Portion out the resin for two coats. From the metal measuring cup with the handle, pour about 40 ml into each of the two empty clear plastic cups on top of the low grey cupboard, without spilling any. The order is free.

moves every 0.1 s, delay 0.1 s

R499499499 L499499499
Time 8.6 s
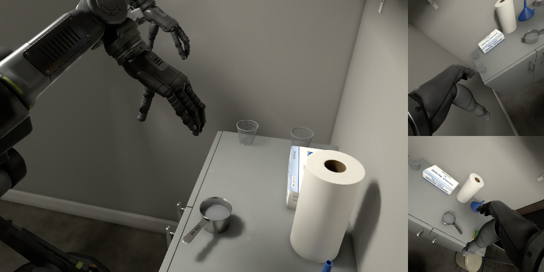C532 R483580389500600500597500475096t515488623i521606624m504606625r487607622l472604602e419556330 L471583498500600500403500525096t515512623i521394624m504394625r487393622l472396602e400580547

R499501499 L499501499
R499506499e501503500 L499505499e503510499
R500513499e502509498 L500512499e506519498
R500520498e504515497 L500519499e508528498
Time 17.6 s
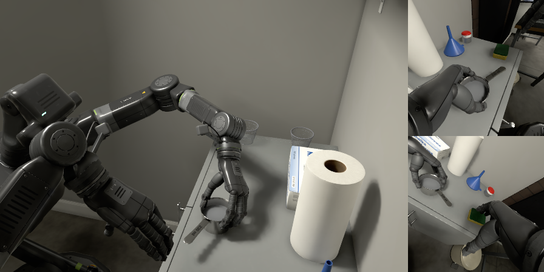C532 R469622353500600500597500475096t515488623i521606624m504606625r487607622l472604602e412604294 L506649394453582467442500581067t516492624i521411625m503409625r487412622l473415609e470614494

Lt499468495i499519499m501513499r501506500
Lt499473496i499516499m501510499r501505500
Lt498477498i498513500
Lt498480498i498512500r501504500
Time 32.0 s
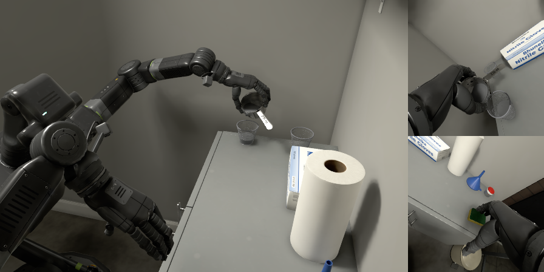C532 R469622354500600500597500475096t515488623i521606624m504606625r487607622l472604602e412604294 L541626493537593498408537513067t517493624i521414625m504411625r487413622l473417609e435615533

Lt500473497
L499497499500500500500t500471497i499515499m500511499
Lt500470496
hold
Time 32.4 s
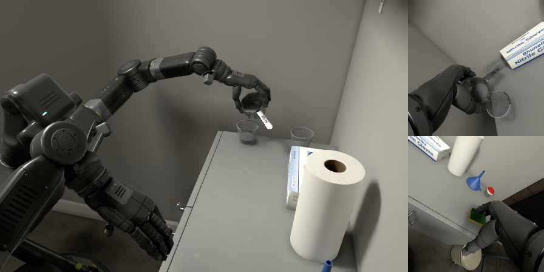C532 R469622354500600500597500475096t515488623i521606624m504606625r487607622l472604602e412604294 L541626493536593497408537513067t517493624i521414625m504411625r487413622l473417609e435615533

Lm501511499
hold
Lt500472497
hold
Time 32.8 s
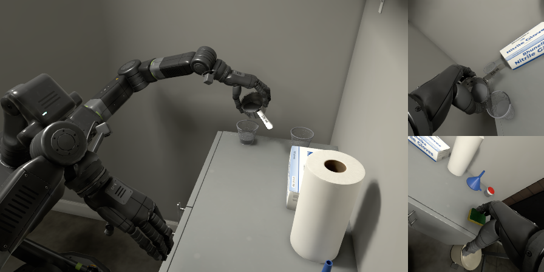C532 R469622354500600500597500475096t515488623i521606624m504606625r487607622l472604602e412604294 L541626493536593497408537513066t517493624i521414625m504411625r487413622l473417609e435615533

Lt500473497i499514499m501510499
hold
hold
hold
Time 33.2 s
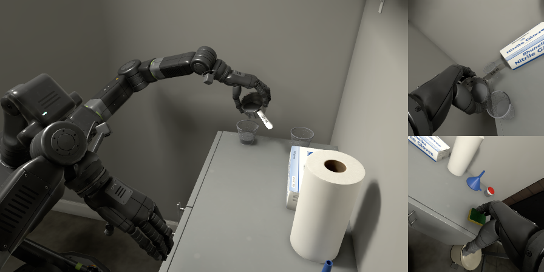C532 R469622354500600500597500475096t515488623i521606624m504606625r487607622l472604602e412604294 L541626493536593497408537513067t517493624i521414625m504410625r487413622l473417609e435615533

Lt500474497i499513499
hold
Lt500475498
L498498499499500501500i499513500
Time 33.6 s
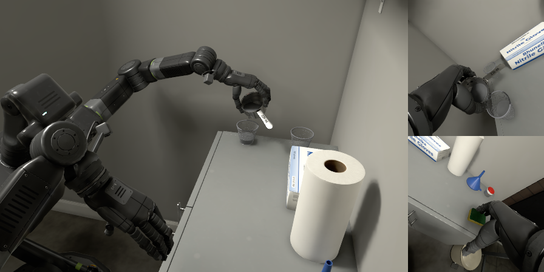C532 R469622354500600500597500475096t515488623i521606624m504606625r487607622l472604602e412604294 L541626493536593497408537513067t517493624i521414625m504410625r487413622l473417609e435615533

hold
L499498500497500503500
L500498500495499504500t500472497i499514500
L511494497495498504500t500470496i499515499m500511499
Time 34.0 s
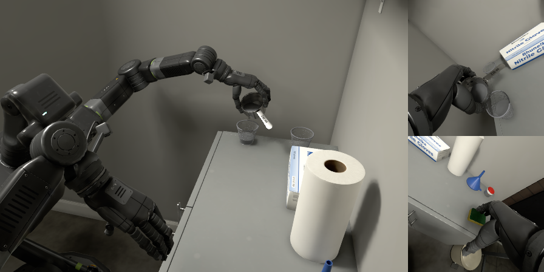C532 R469622354500600500597500475096t515488623i521606624m504606625r487607622l472604602e412604294 L541626493534594494407534511067t517493624i521413625m504411625r487413622l473417609e436615532

L524489493497497502500t500469496i499516499r501503500
L538487488499496500500
L545491486501494499500
L548495484502493498500e538486460
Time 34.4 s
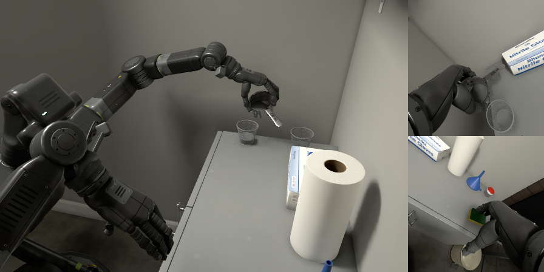C532 R469622354500600500597500475096t515488623i521606624m504606625r487607622l472604602e412604294 L552623490531595492405532506066t516493624i521414625m503411625r487413622l473417609e445606522

L548497484503493498500e539492456
L546500486502494498500t500471496i499515499e537495454
L543502487502494498500e535497451
L535504489502495498500e529504457
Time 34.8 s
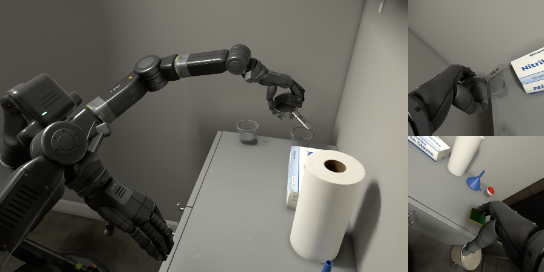C532 R469622354500600500597500475096t515488623i521606624m504606625r487607622l472604602e412603294 L571623484533594497406533499066t516493624i521414625m503411625r487413622l473417609e460604505

L527506491502496498500
L518504495t500473497i499514499m501511499r500503500
L510503497501498499500
L504500498t500474497m501510499
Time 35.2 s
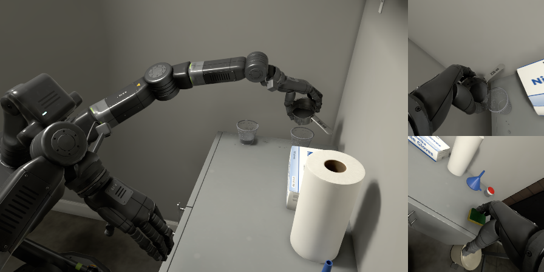C532 R469622354500600500597500475096t515488623i521606624m504606625r487607622l472604602e412603294 L582626482534594501406534495066t516493624i521414625m504411625r487413622l473417609e467606494

Lt500475497i499513499
L498498499500500499500
L498498499
Lt500476498i500512500
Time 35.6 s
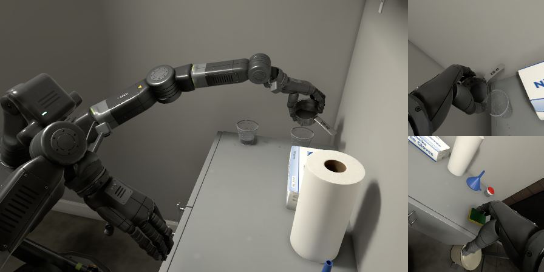C532 R469622354500600500597500475096t515488623i521606624m504606625r487607622l472604602e412603294 L583626481535594501406535494067t516493624i521414625m504411625r487413622l473417609e467606494

Lt500477498
Lm501509499
Li499512500
Lt500476498
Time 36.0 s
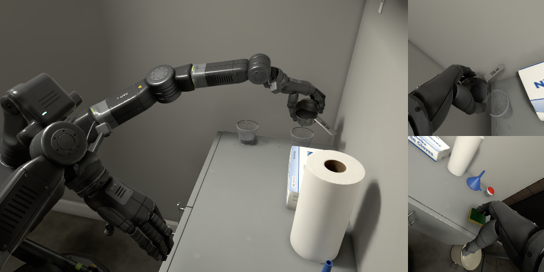C532 R469622354500600500597500475096t515488623i521606624m504606625r487607622l472604602e412604294 L583626481535594501407535494067t516493624i522413625m504410625r487413622l473417609e467606494

hold
Lt500475497i499513499m500510499
Lt500473497i499514499
hold
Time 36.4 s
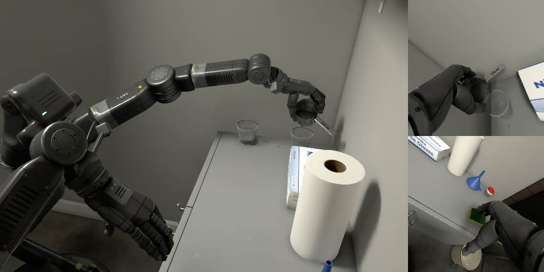C532 R469622354500600500597500475096t515488623i521606624m504606625r487607622l472604602e412604294 L583626481535594501407535494067t516493624i522414625m504411625r487413622l473417609e467606494

Lt500474497
Li499513500
hold
Lt500476498i499512500
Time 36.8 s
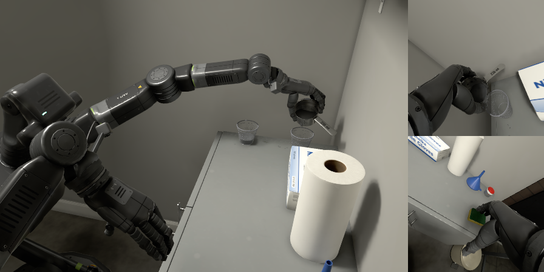C532 R469622354500600500597500475096t515488623i521606624m504606625r487607622l472604602e412604294 L583626481535594501407535494067t516493624i522414625m504410625r487413622l473417609e467606494

hold
hold
Lt500474497i499514499
hold
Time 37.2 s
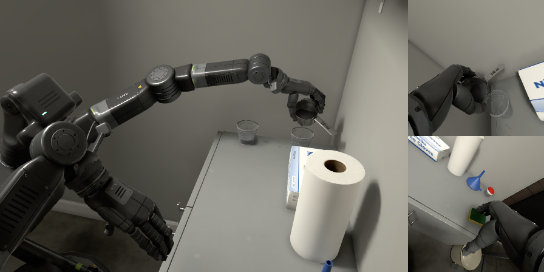C532 R469622354500600500597500475096t515488623i521606624m504606625r487607622l472604602e412604294 L583626481535594501407535494067t516493624i521413625m504411625r487413622l473417609e467606494

hold
hold
hold
hold
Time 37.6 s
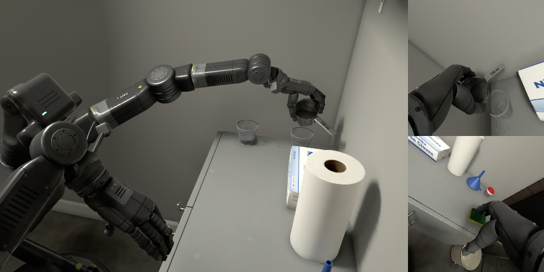C532 R469622354500600500597500475096t515488623i521606624m504606625r487607622l472604602e412604294 L583626481535594501407535494066t516493624i521414625m504411625r487413622l473417609e467606494

Lt500475498i499512500
hold
hold
hold
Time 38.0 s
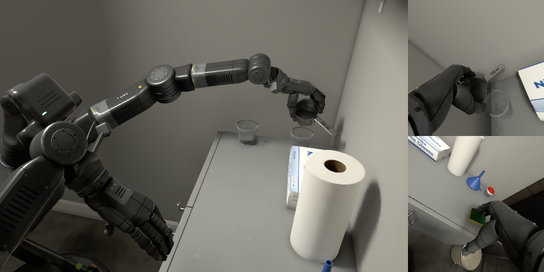C532 R469622354500600500597500475096t515488623i521606624m504606625r487607622l472604602e412604294 L583626481535594501407535494067t516493624i521413625m504411625r487413622l473417609e467606494

Lt500473497i499514499
Lt500471496i499515499m501511499
hold
hold
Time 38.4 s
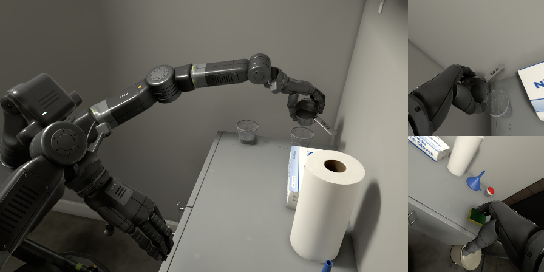C532 R469622354500600500597500475096t515488623i521606624m504606625r487607622l472604602e412604294 L583626481535594501407535494066t516493624i521414625m504411625r487413622l473417609e467606494

Lt500472497
Lt500474497i499514499
Lt500475497i499513499m501510499
hold
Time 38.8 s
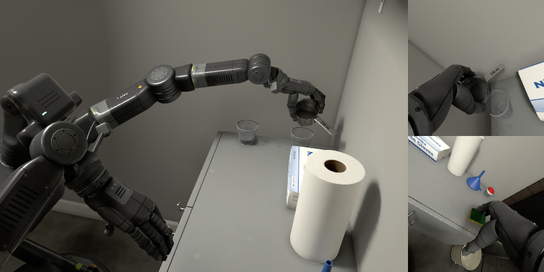C532 R469622354500600500597500475096t515488623i521606624m504606625r487607622l472604602e412604294 L583626481535594501407535494066t516493624i521414625m504411625r487413622l473417609e467606494

Lt500476498i499512500
hold
Lt500477498
hold
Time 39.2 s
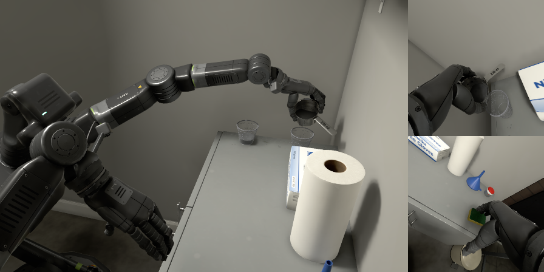C532 R469622354500600500597500475096t515488623i521606624m504606625r487607622l472604602e412604294 L583626481535594501407535494067t516493624i521413625m504411625r487413622l473417609e467606494

Lt500475497i499513499
Lt500474497
hold
hold
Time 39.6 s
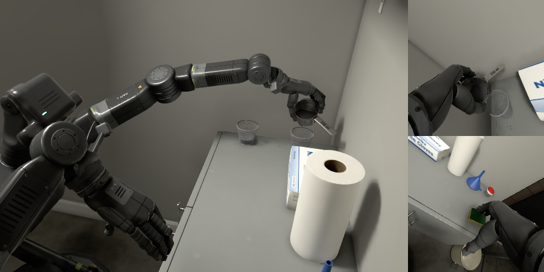C532 R469622354500600500597500475096t515488623i521606624m504606625r487607622l472604602e412604294 L583626481535594501407535494066t516493624i521414625m504411625r487413622l473417609e467606494

hold
L499498500501500499500t500476498i499512500
L500497500503500498500
L499497500505500497500
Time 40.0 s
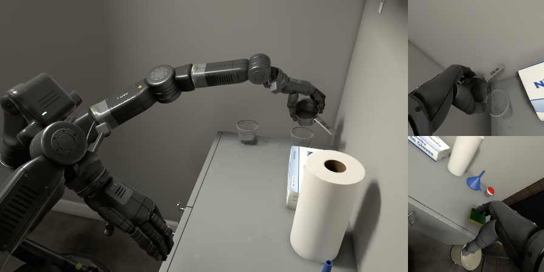C532 R469622354500600500597500475096t515488623i521606624m504606625r487607622l472604602e412604294 L583626482536593502407536494067t516493624i521414625m504410625r487413622l473417609e467606494

L498497498507500496500
L497498497509500495500
L497499496511500494500t500474498i499513500
L497499497511500494500
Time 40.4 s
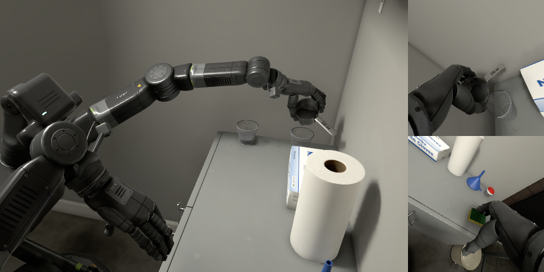C532 R469622354500600500597500475096t515488623i521606624m504606625r487607622l472604602e412603294 L583626481541591511409541498067t516493624i521413625m504411625r487413622l473417609e465604496

L497499497510500495500
L497499497508500496500t500471496i499515499m500511499
L497500497507500496500t501467495i499517499m500512499r501504500
L497500498507500496500t501466495i499518499
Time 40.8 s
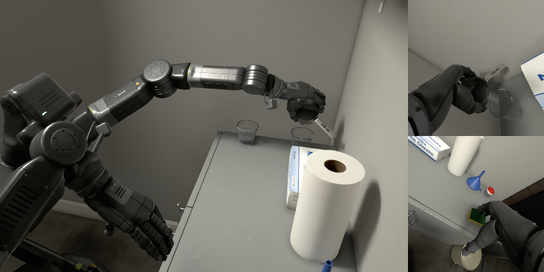C532 R469622354500600500597500475096t515488623i521606624m504606625r487607622l472604602e412604294 L583626481547586523412547504066t516493624i521414625m504411625r487413622l473417609e464602497

L497501498508500496500t501467495
L497502498508500496500t501468496i499517499
L497502497508500496500t500469496i499516499
L497502497508500496500t500470496
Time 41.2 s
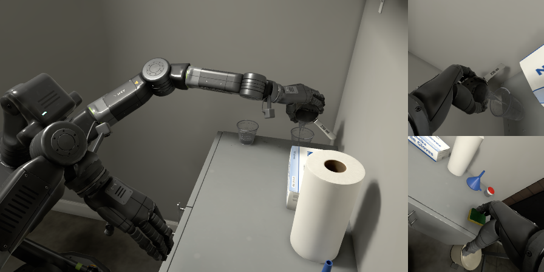C532 R469622354500600500597500475096t515488623i521606624m504606625r487607622l472604602e412604294 L583628481551580531414551509066t517493624i521414625m503411625r487413622l473417609e463602497

L497501497509500495500
L497501497509500495500e504506500
L497500497508500496500t500471496i499515499m501511499r501503500
L497499498506500497500
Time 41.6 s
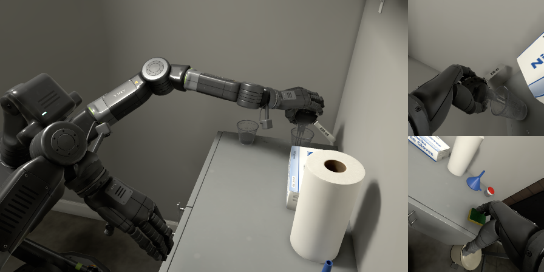C532 R469622354500600500597500475096t515488623i521606624m504606625r487607622l472604602e412604294 L582628480556573540418555515066t517493624i521414625m503411625r487413622l473417609e463603498

L497497497505500497500
L497496498503500498500t500472497i499514499
L498498499502500499500t500473497
Lm500510499
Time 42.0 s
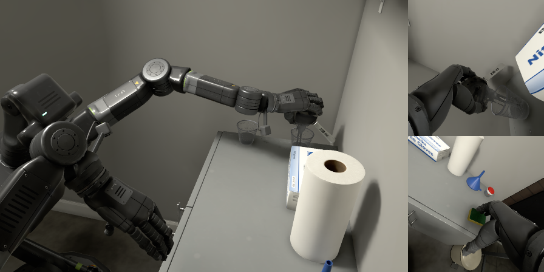C532 R469622354500600500597500475096t515488623i521606624m504606625r487607622l472604602e412604294 L582628479558568544419556519066t517493624i521414625m504411625r487413622l473417609e463602498

hold
L499498499
hold
Lt500474497i499513499m501510499
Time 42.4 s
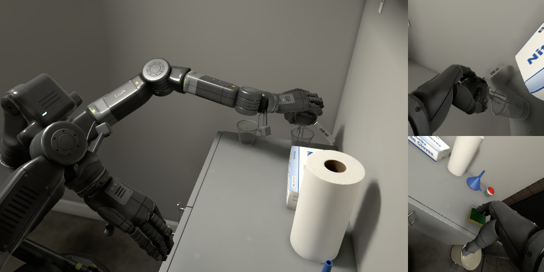C532 R469622354500600500597500475096t515488623i521606624m504606625r487607622l472604602e412604294 L582628479558568545420556519066t517493624i521414625m503410625r487413622l473417609e463602498

hold
Lt500475497
Li499513500
Lr500502500
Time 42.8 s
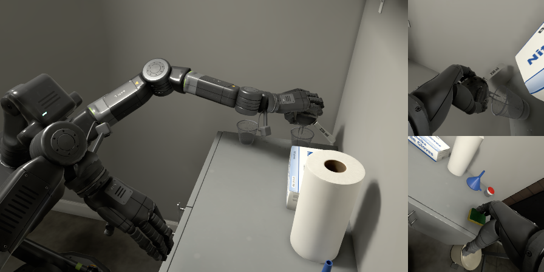C532 R469622354500600500597500475096t515488623i521606624m504606625r487607622l472604602e412604294 L582628479558568545420556519066t517493624i521414625m504410625r487413622l473417609e463602498

Lt499476498i499512500
hold
hold
L499498501497500501500t500475497i499513499
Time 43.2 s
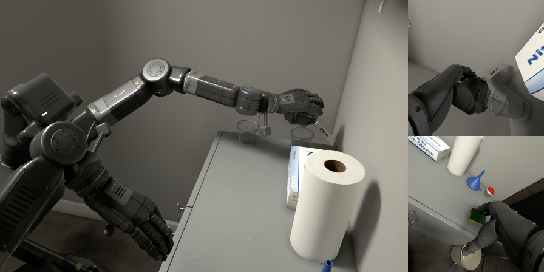C532 R469622354500600500597500475096t515488623i521606624m504606625r487607622l472604602e412604294 L582628479558568545420556519067t517493624i521413625m504410625r487413622l473417609e463602498

L499498502494500503500t500473497i499514499r501503500
L500497503491500505500
L500496502490500505500
L500495502490500505500
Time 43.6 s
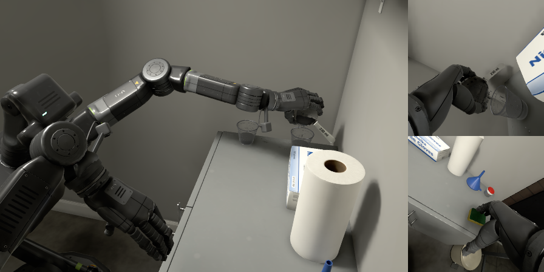C532 R469622354500600500597500475096t515488623i521606624m504606625r487607622l472604602e412604294 L582628480555574538417554514066t517493624i521414625m504411625r487413622l473417609e463602498

L500495502492500504500t500475498i499513500
L499495501495500502500
hold
L498497499500500500500
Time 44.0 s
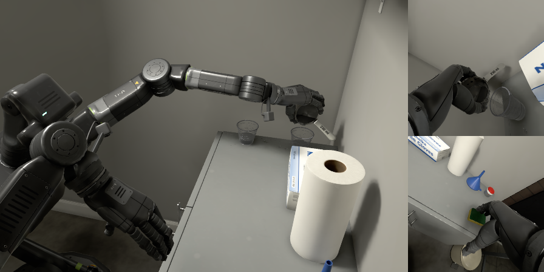C532 R469622354500600500597500475096t515488623i521606624m504606625r487607622l472604602e412604294 L583628480551580531414551509067t517493624i521414625m504411625r487413622l473417609e463602498

Lt500472497i499515499m500511499
Lt500470496
hold
Lm501511499
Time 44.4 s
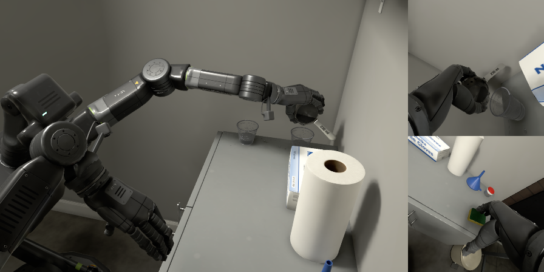C532 R469622354500600500597500475096t515488623i521606624m504606625r487607622l472604602e412604294 L583627480551580531414551509066t517493624i521414625m503411625r487413622l473417609e463602498

hold
Lt500472497
hold
Lt500473497i499514499m501510499
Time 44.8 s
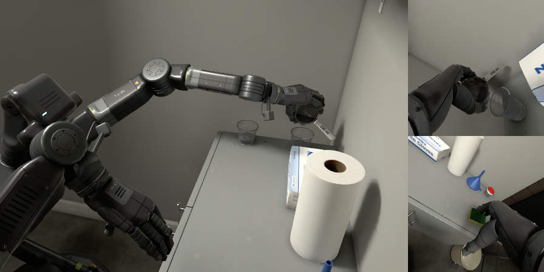C532 R469622354500600500597500475096t515488623i521606624m504606625r487607622l472604602e412604294 L583627480551580531414551509066t517493624i522414625m504411625r487413622l473417609e463602498

hold
hold
hold
Lt500474497i499513499m500510499
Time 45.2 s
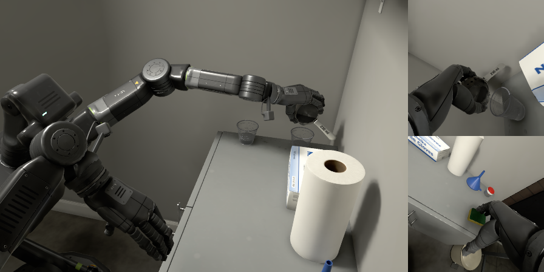C532 R469622354500600500597500475096t515488623i521606624m504606625r487607622l472604602e412604294 L583627480551580531414551509066t517493624i522414625m504411625r487413622l473417609e463602498

hold
Li499513500
Lt500475498
Lt500476498i499512500
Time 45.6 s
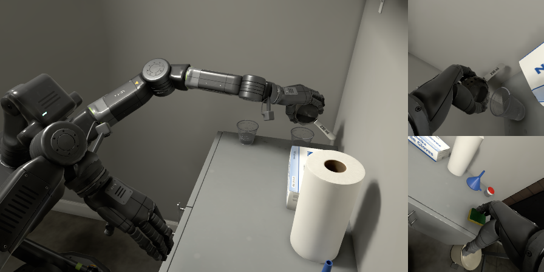C532 R469622354500600500597500475096t515488623i521606624m504606625r487607622l472604602e412604294 L583627480551580531414551509066t517493624i522414625m504410625r487413622l473417609e463602498

Lt500475497i499513499
Lt500473497i499514499
hold
L499498500499500500500
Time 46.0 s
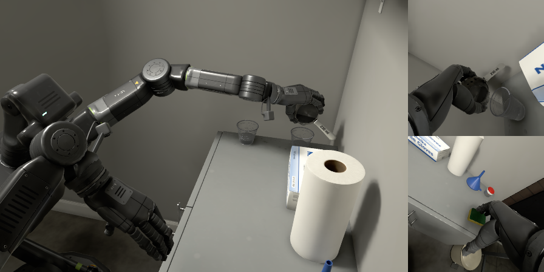C532 R469622354500600500597500475096t515488623i521606624m504606625r487607622l472604602e412604294 L583627480551580531414551509066t517493624i522414625m503411625r487413622l473417609e463602498

L499498500498500501500
L499497501496500503500
L499496501493500504500
L500495503489500505500t500475498i499513500
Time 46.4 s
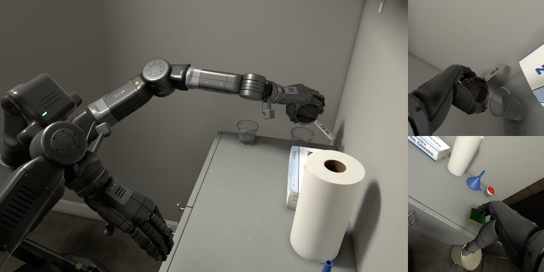C532 R469622354500600500597500475096t515488623i521606624m504606625r487607622l472604602e412604294 L583627481549583528413549507066t517493624i522414625m503411625r487413622l473417609e464603497

L500495504486500507500
L499495502484501509500
L496495498484502509500t500473497i499514499
L487495488486505509500t500471496i499515499m501511499
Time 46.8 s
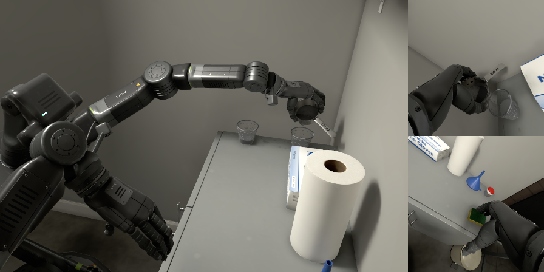C532 R469622354500600500597500475096t515488623i521606624m504606625r487607622l472604602e412604294 L583626481540591511408540499067t517493624i522414625m503411625r487413622l473417609e466605495

L474492474490509508500t500470496i499516499
L464490462493512508500i499515499
L460489458495514508500t500471496
L460492457496515508500
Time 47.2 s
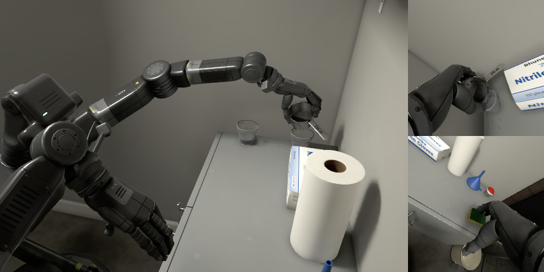C532 R469622354500600500597500475096t515488623i521606624m504606625r487607622l472604602e412604294 L573624470529595494405530506066t517493624i522414625m504411625r487413622l473417609e462603500

L461494457496515508500t500473497i499514499
L460496456495516509500
L461497457495516509500t500475497i499513499m500510499
L460498457494516509500
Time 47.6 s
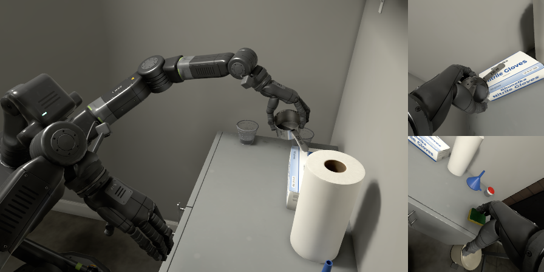C532 R469622354500600500597500475096t515488623i521606624m504606625r487607622l472604602e412604294 L557623453516597483405520525066t517493624i522414625m504411625r487413622l473417609e459601503

L461499457495516509500t500476498i499512500e504505498
L461499457495517509500m501509499r500502500
L462499457495517509500t499477498
L462498457494516509500
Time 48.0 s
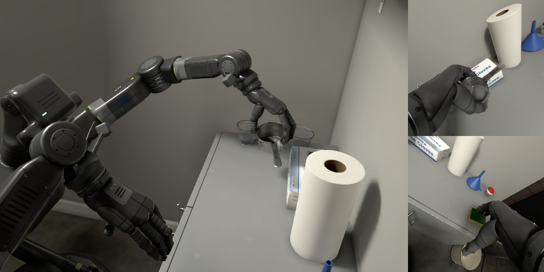C532 R469622354500600500597500475096t515488623i521606624m504606625r487607622l472604602e412604294 L541623435499597475411511544067t517493624i522413625m504410625r487413622l473417609e460603503

L461499457494516509500t500475497i499513499m500510499
L461501457495516509500t500474497
L462505457495516509500
L463511457495515508500m501510499
